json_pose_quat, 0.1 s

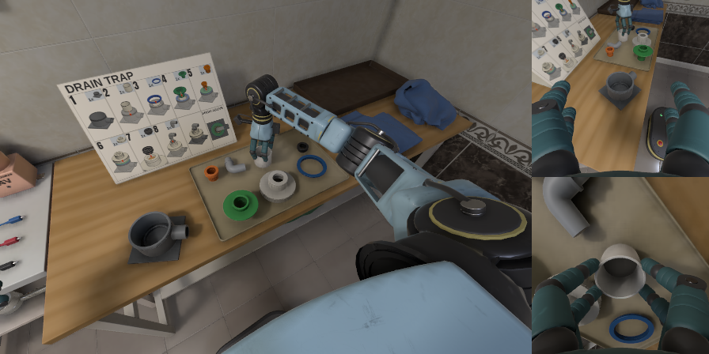R 573 -310 860, 0 0 -100, 67 -74 0, 45, tips 19 -31 130, 19 31 131, -19 31 131, -19 -30 131. L 430 272 1049, 24 -85 -47, -96 -27 0, 112, tips 19 66 131, 19 -66 131, -19 -66 131, -19 66 131. Base. Head -32 52. Camera 118 -39 1389, 53 -33 -79, -53 -85 0
{"right": {"position": [0.573, -0.310, 0.860], "rotation": [0.000, 0.934, 0.358, 0.000], "gripper": 0.045, "thumb": [0.019, -0.031, 0.130], "index": [0.019, 0.031, 0.131], "middle": [-0.019, 0.031, 0.131], "ring": [-0.019, -0.030, 0.131]}, "left": {"position": [0.430, 0.272, 1.049], "rotation": [0.311, 0.682, -0.520, 0.410], "gripper": 0.112, "thumb": [0.019, 0.066, 0.131], "index": [0.019, -0.066, 0.131], "middle": [-0.019, -0.066, 0.131], "ring": [-0.019, 0.066, 0.131]}, "base": [0.000, 0.000, 0.000], "head": [-0.554, 0.901]}

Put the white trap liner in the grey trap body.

{"right": {"position": [0.572, -0.303, 0.899], "rotation": [0.000, 0.922, 0.386, -0.001], "gripper": 0.030, "thumb": [0.019, -0.022, 0.129], "index": [0.019, 0.015, 0.127], "middle": [-0.019, 0.015, 0.127], "ring": [-0.019, -0.015, 0.127]}}
